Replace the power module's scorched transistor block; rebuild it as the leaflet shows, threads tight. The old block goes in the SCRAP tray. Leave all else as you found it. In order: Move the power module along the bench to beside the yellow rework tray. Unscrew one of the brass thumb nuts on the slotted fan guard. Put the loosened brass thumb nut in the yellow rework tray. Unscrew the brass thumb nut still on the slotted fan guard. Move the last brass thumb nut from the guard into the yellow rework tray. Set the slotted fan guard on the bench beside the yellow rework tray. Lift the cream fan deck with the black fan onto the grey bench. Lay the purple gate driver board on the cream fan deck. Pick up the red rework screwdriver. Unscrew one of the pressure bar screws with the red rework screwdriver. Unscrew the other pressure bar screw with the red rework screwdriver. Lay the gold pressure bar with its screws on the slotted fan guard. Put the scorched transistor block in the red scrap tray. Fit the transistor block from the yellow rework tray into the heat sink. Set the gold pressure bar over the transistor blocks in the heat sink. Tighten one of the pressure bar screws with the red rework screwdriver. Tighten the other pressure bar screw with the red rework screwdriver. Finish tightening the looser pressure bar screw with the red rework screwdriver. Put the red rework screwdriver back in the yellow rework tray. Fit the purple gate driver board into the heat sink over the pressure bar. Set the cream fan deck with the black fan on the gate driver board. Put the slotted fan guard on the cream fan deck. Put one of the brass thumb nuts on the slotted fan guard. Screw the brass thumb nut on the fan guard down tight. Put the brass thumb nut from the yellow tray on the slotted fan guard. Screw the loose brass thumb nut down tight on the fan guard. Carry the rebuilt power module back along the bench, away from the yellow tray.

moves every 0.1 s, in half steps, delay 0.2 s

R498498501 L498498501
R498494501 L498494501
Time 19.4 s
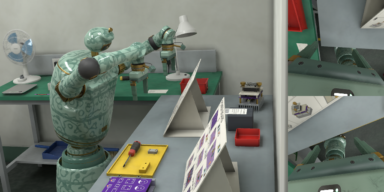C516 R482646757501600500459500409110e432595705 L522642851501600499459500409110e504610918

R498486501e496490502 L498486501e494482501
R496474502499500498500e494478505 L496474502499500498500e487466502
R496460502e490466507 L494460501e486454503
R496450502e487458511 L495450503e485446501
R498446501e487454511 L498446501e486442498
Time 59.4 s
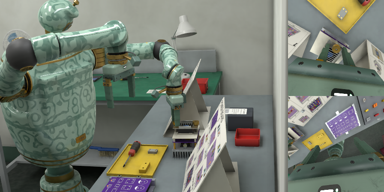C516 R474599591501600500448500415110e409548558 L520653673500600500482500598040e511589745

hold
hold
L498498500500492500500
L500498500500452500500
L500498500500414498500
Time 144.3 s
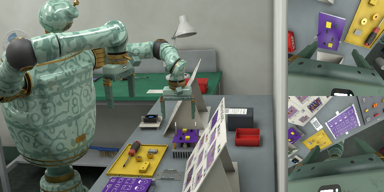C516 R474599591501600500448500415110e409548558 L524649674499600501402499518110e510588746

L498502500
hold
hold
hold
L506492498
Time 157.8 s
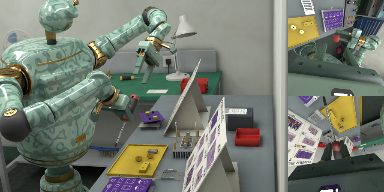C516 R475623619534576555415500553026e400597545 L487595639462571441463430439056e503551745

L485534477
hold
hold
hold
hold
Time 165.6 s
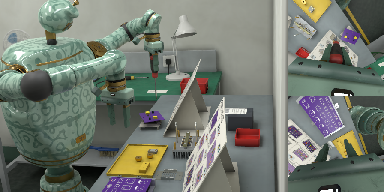C516 R469624605500600500415500553050e417571554 L502607726500600500467500594029e472571789

L495550562500524500500
L493570548500536500500
L495580512500544500500
L500560458500548500500
L506528416500548500500
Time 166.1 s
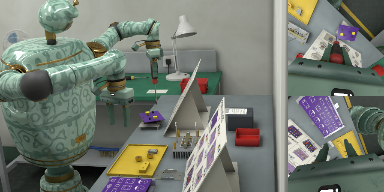C516 R469624606500600500415500553050e417571554 L501619737500600499487501599029e458571794

L506508396500550500500
L506502392500548500500
L504502392498546500500
L502500392498544500500e607550408
L498496392498542500500e595534401
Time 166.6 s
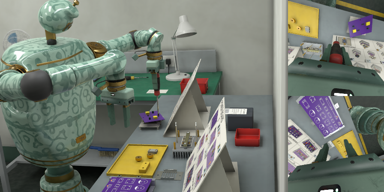C516 R469624605500600500415500553050e417571554 L502625714500600500531500595029e480581785

L494492392500542498500
L490492392498542500500
L490492394498542500500
L502494396498542500500e546500393
L519494399498544500500e535494400
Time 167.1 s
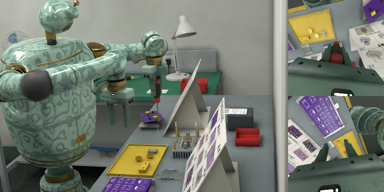C516 R469624605500600500415500553050e417571554 L501624686500600500565500576029e505590758

L545496411498544500500e524498417
L568498426498542500500e514504433
L587500443498540500500e509506447
L594500457498536500500e506502456
L579502470498528498500
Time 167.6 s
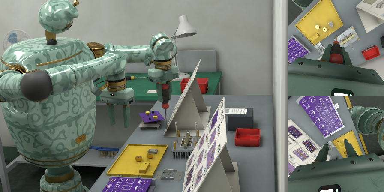C516 R469624605500600500415500553050e417571554 L512623663499600501589500546029e513590733

L559500481498520498500
L534500492498512498500
hold
hold
hold
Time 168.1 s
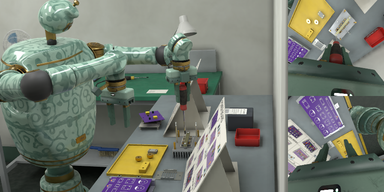C516 R469624605500600500415500553050e417571554 L527623656500600500596500527029e514591724

hold
hold
L500508500
L500516500
L498520500
L498518500
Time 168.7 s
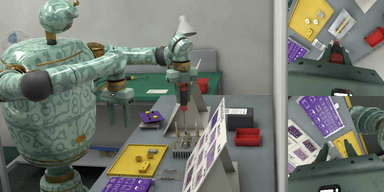C516 R469624605500600500415500553050e417571554 L527625656500600500596500527029e514592724

L498510502
hold
L500500500
L500500500
hold
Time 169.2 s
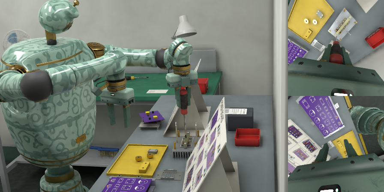C516 R469624605500600500415500553050e417571554 L527628656500600500596500527029e514595725

hold
L498506500500534502500
L496514500500568502500e498516496
L496520500500584502500
L496520502498580502500
L496520500498554502500
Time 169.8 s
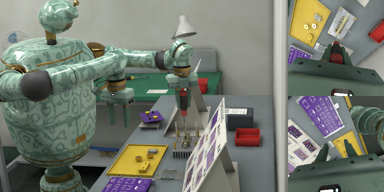C516 R469624605500600500415500553050e417571554 L527629656499600500600501504029e514597724

L498518500500520500500
L500510500502486500500
L500506502500468500500
L500506502500474500500
hold
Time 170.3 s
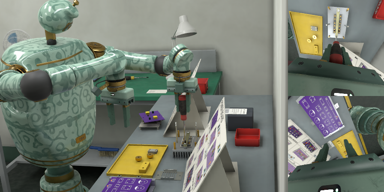C516 R469624605500600500415500553050e417571554 L527634656499600500595501469029e513602723

hold
L500506500502462500500
L500506500502422500500
L500506502500394500500
L500506502502382500500
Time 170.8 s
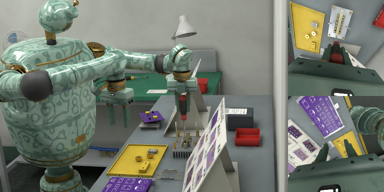C516 R469624605500600500415500553050e417571554 L527634656499600500599501488029e513601724

L498506500502378500500
L498506500502378500500e502476508
L498506502502376500500
L500506502502376500500
L500504502502376500500
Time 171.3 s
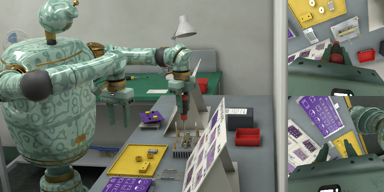C516 R469624605500600500415500553050e417571554 L527633656500600498563501578029e514593727

L500504500502376500500
L498504500500376500500
L498504502500376500500
L498504502500376500500
L500504500500378500500
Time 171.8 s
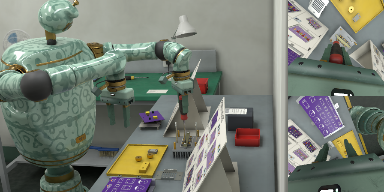C516 R469624605500600500415500553050e417571554 L527633656502600499459501591029e514585728

L500504500500378500500
L500504500500376500500
L500504500500376500500
L498504500500376498500
L498502500500376498500
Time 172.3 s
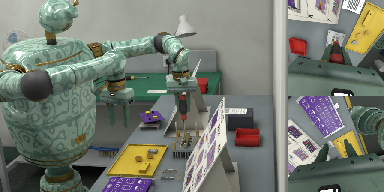C516 R469624605500600500415500553050e417571554 L527633656502600501400501506029e514577728

L500502500500376498500
L500502500500376500500
L500502502500378498500
L498502502500378498500
L498502500500380498500
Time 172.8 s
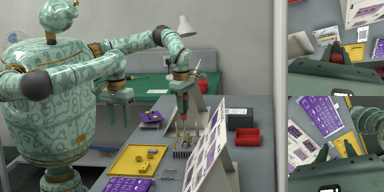C516 R469624605500600500415500553050e417571554 L527633656500600502449502414029e513569726

L500498500502398500500
L500494500502422500500
L500488502500476500500
L498484502500532500500
L498490502498580500500
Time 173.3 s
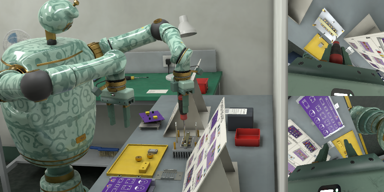C516 R469624605500600500415500553050e417571554 L527633656498600501541502409029e511562725

L500496500498606500500
L500500500500618500500
L500500500500620500500
L498498500500620502500
L500498500500620502500
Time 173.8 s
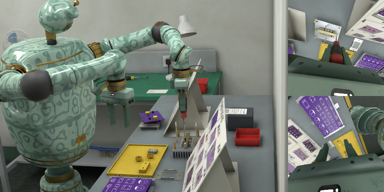C516 R469624605500600500415500553050e417571554 L527631656500600501474501403029e512567726

L500500500500620500500
L500500500498620500500
L498500500498620502500
L500498500500620502500
L500500500500620500500
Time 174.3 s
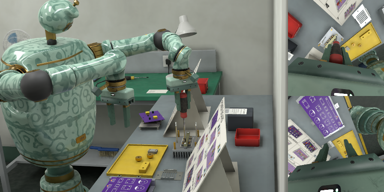C516 R469624605500600500415500553050e417571554 L527631656501600501402501479029e514575728

L500500500498620500500
L498500500498620500500
L498498500500620500500
L498498500500620500500
L498498500500620502500
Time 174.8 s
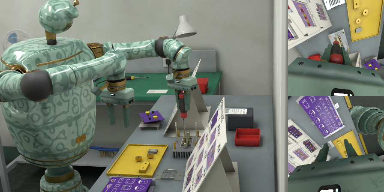C516 R469624605500600500415500553050e417571554 L527631656501600499436502577029e514584728

L498500500498620502500
L498500500498620502500
L500500500498620500500
L500498500500620500500
L498498500500606500500
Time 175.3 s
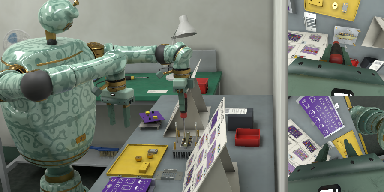C516 R469624605500600500415500553050e417571554 L527631656499600498538502592029e514591727

L498498500500586500500
L498500500500552500500
hold
hold
hold
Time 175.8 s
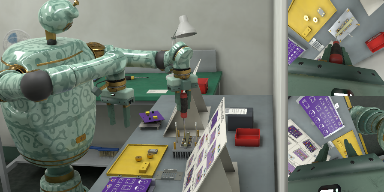C516 R469624605500600500415500553050e417571554 L527631656499600499594501533029e514597725

L498502500
L498508500
L498510500498496500500
L498508500498492500500
L498504502500482500500
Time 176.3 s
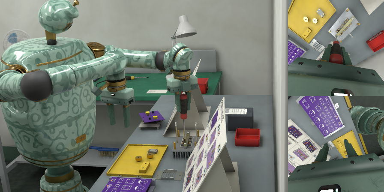C516 R469624605500600500415500553050e417571554 L527633656499600499595501533029e513598725

L498502500500474500500
L498502500500480500500
hold
hold
L500502500500462502500
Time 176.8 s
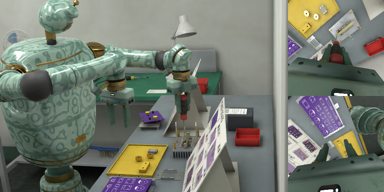C516 R469624605500600500415500553050e417571554 L526633656500600498589501546029e513598726

L500502500500422500500e502488504
L500502500500396500500
L498502500500384500500
L498502502500378500500
L498502500500378500500
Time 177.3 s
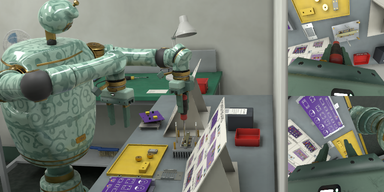C516 R469624605500600500415500553050e417571554 L527633656501600498550501587029e514595727

L500502500500378500500
L500502500500378502500
L498502500500380500500
L498502500500378500500
L498502500500378500500
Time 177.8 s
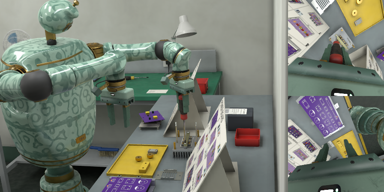C516 R469624605500600500415500553050e417571554 L527633656502600499445502584029e514586728

L498502500500380500500
L498502500500378500500
L498502500500378500500
L498502500500378500500
L498502500500378500500
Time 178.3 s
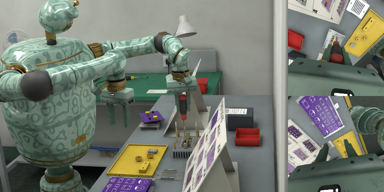C516 R469624605500600500415500553050e417571554 L527633656502600501401502488029e514578727

L498502500500378500500
L498502500500380500500
L498502500500380500500
L498502500500380500500
L498502500500384500500
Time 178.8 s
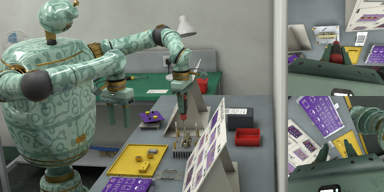C516 R469624605500600500415500553050e417571554 L527633656500600502465502406029e513570726

L498500500500396500500
L498492500500440500500
L498484500500492500500
L498484500500552500500
L498492500498596502500
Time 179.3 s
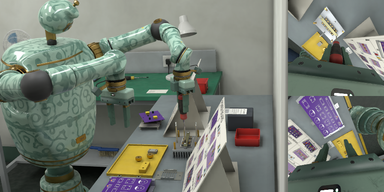C516 R469624605500600500415500553050e417571554 L527633656499600501543501410029e511563725

L500500500498616502500
L502500500500620500500
L500498502500620500500
L498498502500622500500
L498500500498622502500
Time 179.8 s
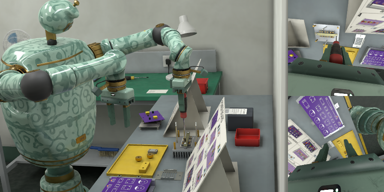C516 R469624605500600500415500553050e417571554 L527631656500600501456501410029e513568726

L500500500498622502500
L500500500500620500500
L500498500500620500500
L500498500498622500500
L500500500498622500500
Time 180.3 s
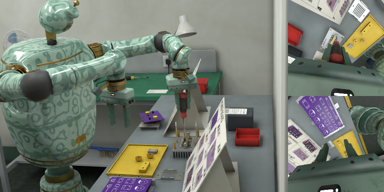C516 R469624605500600500415500553050e417571554 L527631656501600501400501499029e514577728

L498500500500622500500
L498498500500622500500
L498498498498622502500
L498500500498620502500
L498500500500622500500
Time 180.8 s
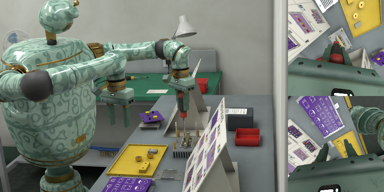C516 R469624605500600500415500553050e417571554 L527631656501600499454501589029e514585728

L500498500500622500500
L498498498498620500500
L498500500498620502500e495540490
L498500500500616502500
L500500500500602500500
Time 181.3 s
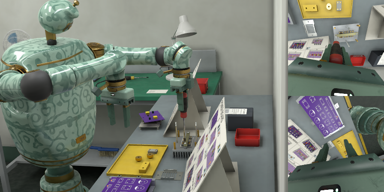C516 R469624605500600500415500553050e417571554 L527631656500600498558502581029e514593727

L498508500500566500500
L498514500500528500500
L500512502500490500500
L498506500500470500500
L498502500500474500500
